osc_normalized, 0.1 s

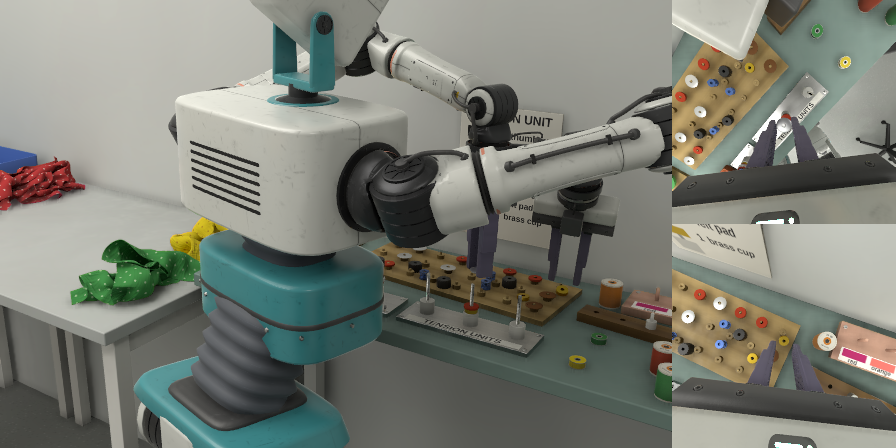R 513 -168 58, 28 22 -94, 46 -88 -7, 30. L 328 -127 109, -1 0 -100, -45 -89 0, 28. Base. Camera -616 -873 585, 62 72 -33, 76 -65 0

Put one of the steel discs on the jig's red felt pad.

[0.004, 0.000, -0.001, 0.000, 0.000, 0.000, 0.53, 0.003, -0.008, 0.002, 0.000, 0.000, 0.000, 0.66, 0.000, 0.000, 0.000]
